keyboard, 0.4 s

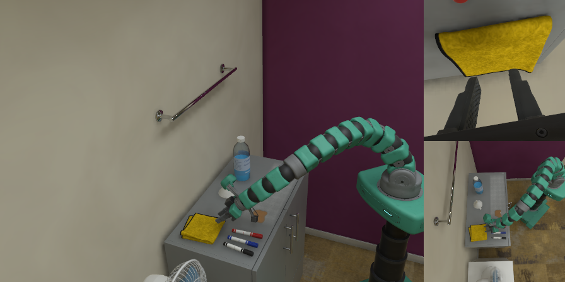R -39 1098 1321, -71 68 20, -27 1 -96, 34. Camera 2082, -3 48 88, 100 7 0

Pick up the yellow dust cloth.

> a32 f30 w10 e1
